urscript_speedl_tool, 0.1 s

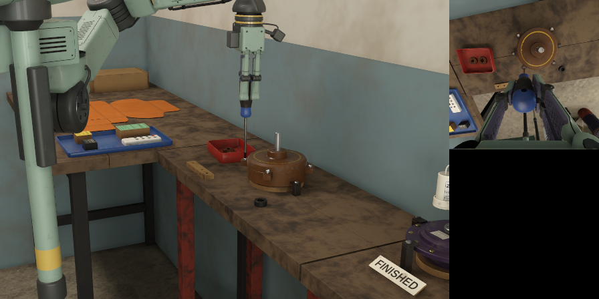R 52 264 1375, -2 100 -1, 26 0 -97, 31. Base. Camera 1282, 0 28 96, 100 0 0

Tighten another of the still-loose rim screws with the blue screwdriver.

speedl(in_tool([-0.001, 0.001, 0.006, 0.02, 0.01, 1.82]), a=5)
rq_move(209)
set_base([0.000, 0.000, 0.00])
